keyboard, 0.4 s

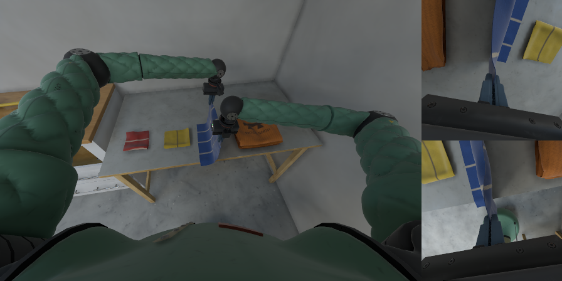R 46 546 415, -15 99 6, 98 14 17, 2. L -1 546 694, -15 99 3, -98 -14 -16, 2. Base. Head 0 53. Camera 1554, 0 80 60, 100 0 0

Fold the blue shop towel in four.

R> d30 f31 w5 x2 L> d31 f32 w5 z2
